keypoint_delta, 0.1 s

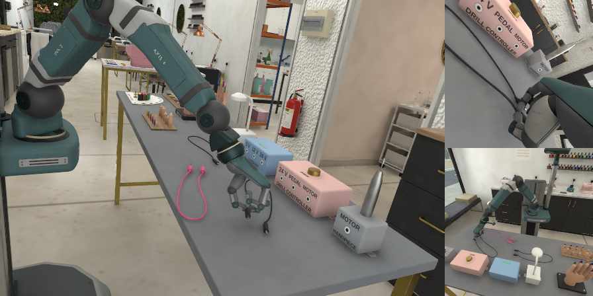R 111 371 649, -3 98 -21, 100 1 -8, 0, tips 18 38 105, 20 54 107, 6 43 67. Base. Camera 396, 5 32 95, 99 -14 0

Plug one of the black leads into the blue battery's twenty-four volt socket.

R503472525490495486499497491t500503499i500496498m500500497 B500500500
